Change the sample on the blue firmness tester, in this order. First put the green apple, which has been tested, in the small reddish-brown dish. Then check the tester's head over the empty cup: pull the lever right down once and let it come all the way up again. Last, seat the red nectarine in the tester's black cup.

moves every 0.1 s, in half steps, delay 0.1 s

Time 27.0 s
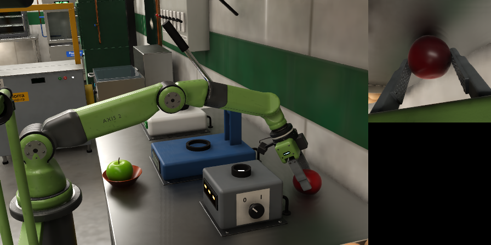C518 R580625496544588484535499594068

R481402508498494507500
R460402520497486511500
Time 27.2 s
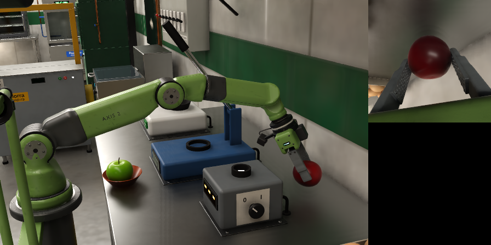C518 R579617496544588484534500594068

R436418531496478516500
R420444538497474518500
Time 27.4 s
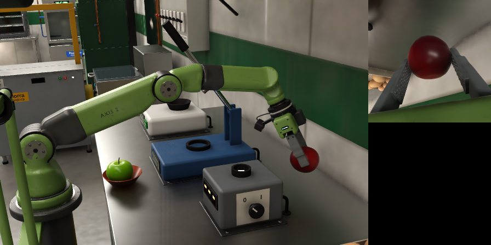C518 R576607498542590485531502595068

R412466541496472516500
R407486544498470513500
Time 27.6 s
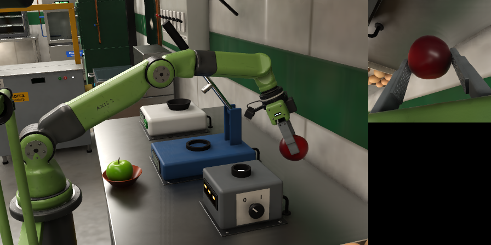C518 R569601502538592488522504598068

R403492545500468513500
R400492548501466510500
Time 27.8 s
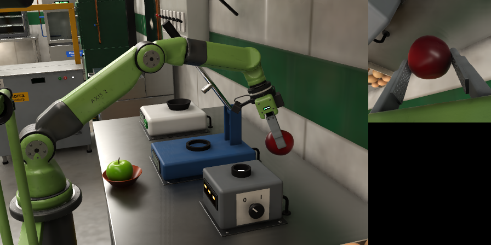C518 R560599506535593490511506599068

R394490552502466508500
R392492559504464505500
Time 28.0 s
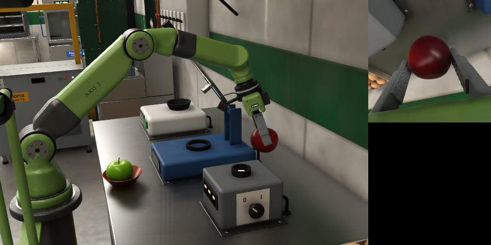C518 R547598512532595495496506600068

R395494562503462503500
R399498567504460501500
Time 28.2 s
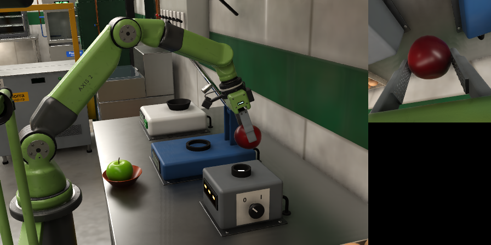C518 R539598516531595499487505599068

R403500573507460496500
R407504580508458493500
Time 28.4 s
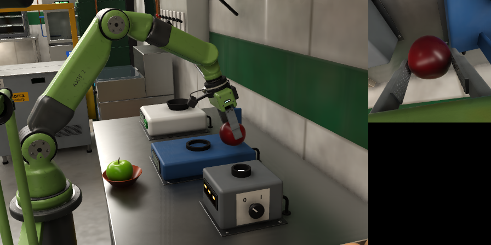C518 R529597523531595504474504597068

R412506584510458493500
R420510588510458491500
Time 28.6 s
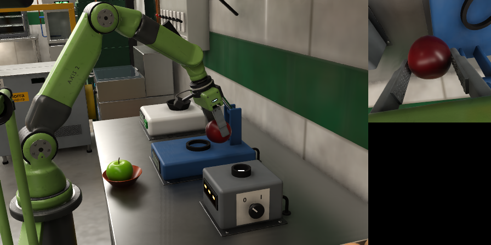C518 R520598531532594512461502592068

R427512586510460491500
R444510573508468491500
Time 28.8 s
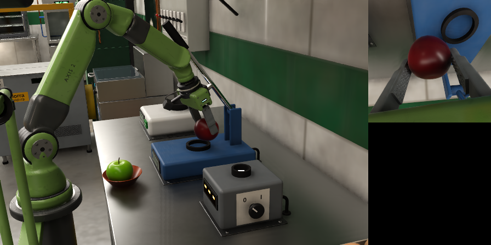C518 R512599539533593519448500585068

R461508553507476494500
R479504529
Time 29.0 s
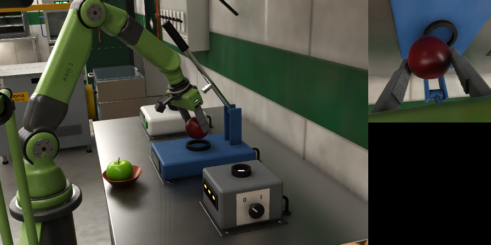C518 R506600547533591526438500579068

R491502511502494499500
hold
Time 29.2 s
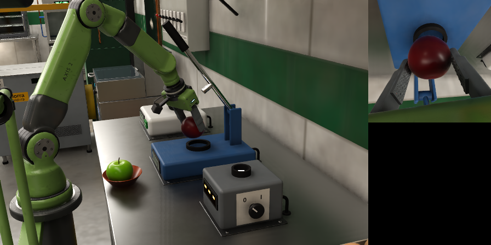C518 R503601550533590529434500575068

hold
hold
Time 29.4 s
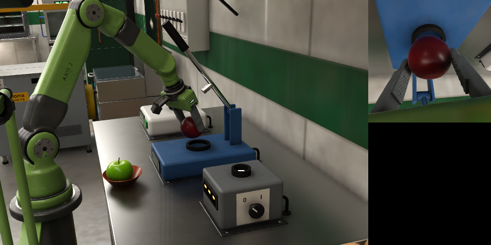C518 R503601551533590529433500575068

hold
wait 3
R514520511
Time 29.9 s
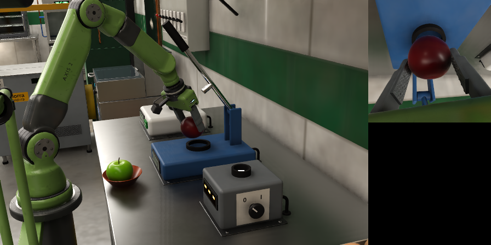C518 R503601551532590529434500575068

R523540520501500498500
R523552520
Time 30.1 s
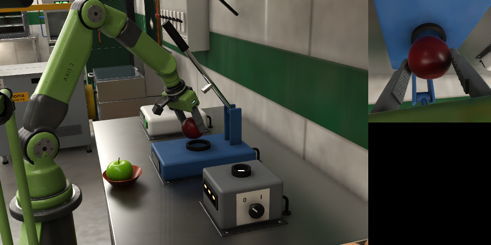C518 R505603552533590529434500575068

R515546514500500500518
R509530508
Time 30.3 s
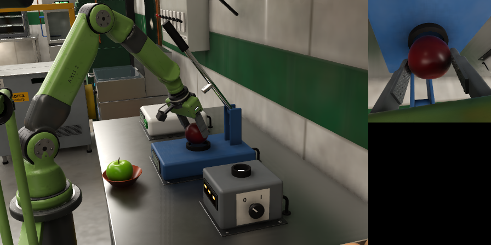C518 R507608554533590530434500575068

hold
R500500500
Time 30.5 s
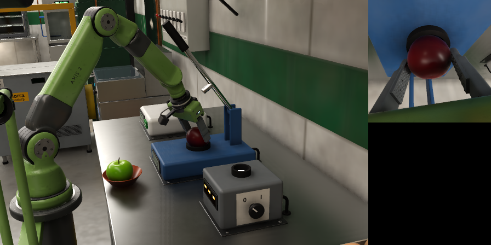C518 R508611554533590529434500575073

hold
hold
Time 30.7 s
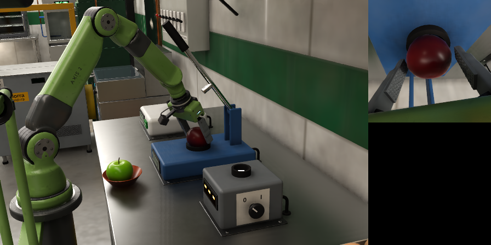C518 R508611554533590529434500575086

hold
hold
hold
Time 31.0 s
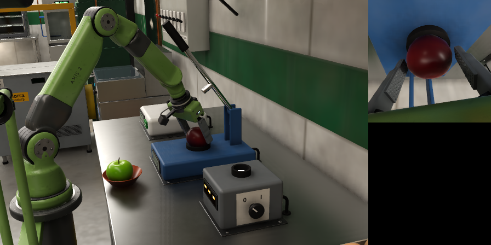C518 R507611554533590529434500575086

R494482493500500500506
R485462486500500500518
R474440476
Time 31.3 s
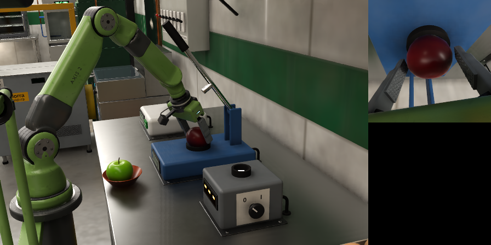C518 R507610554533590529434500575086

R463430467
R452426458498500501500
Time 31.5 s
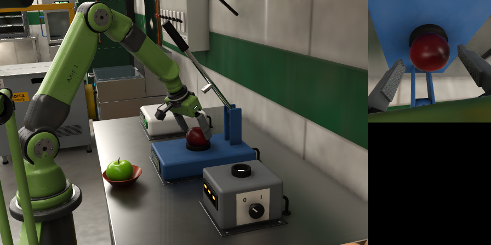C518 R505604552533590529434500575104

R446432451
R441442449
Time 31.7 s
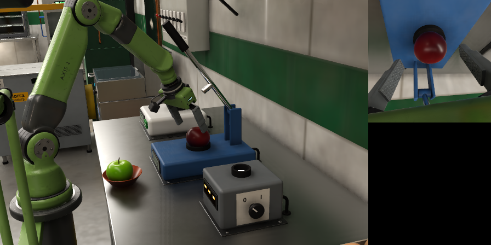C518 R500597548533590529434500575104

R443450450
R455462459
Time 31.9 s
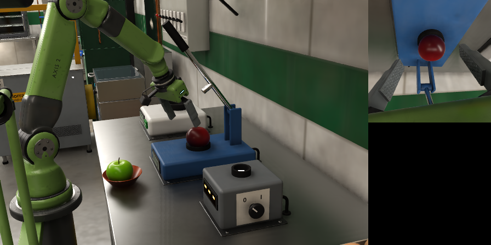C518 R493589542533590529434500575104

R469474472500500500500
R483488486
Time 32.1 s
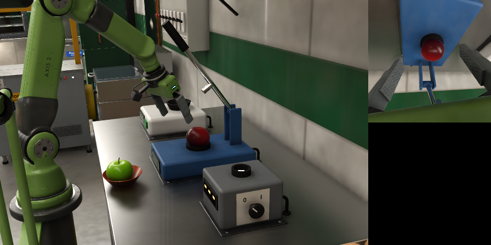C518 R490586539533590529434500575104

hold
hold
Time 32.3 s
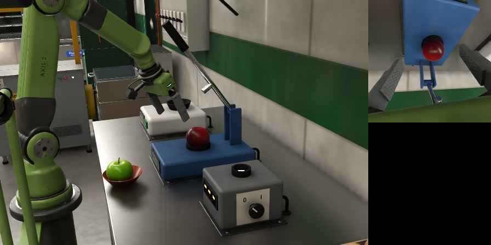C518 R488585537533590529434500575104

R500500500
hold
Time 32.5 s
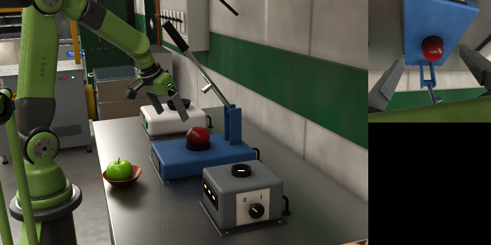C518 R488585537533590529434500575104

hold
hold
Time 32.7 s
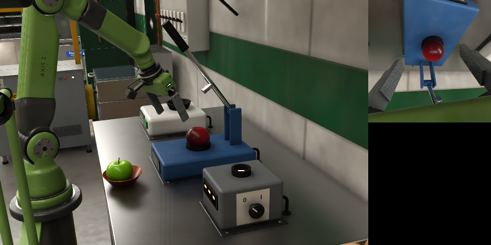C518 R488585537533590529434500575104

hold
hold
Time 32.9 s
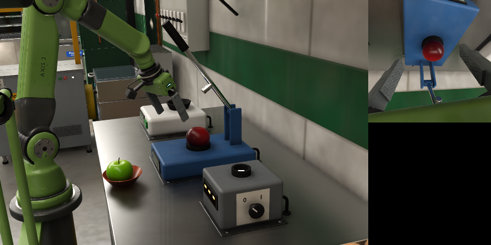C518 R488585537533590529434500575104

hold
hold
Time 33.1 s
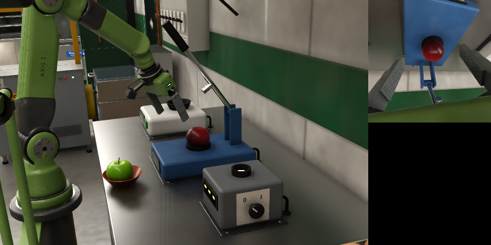C518 R488585537533590529434500575104

done
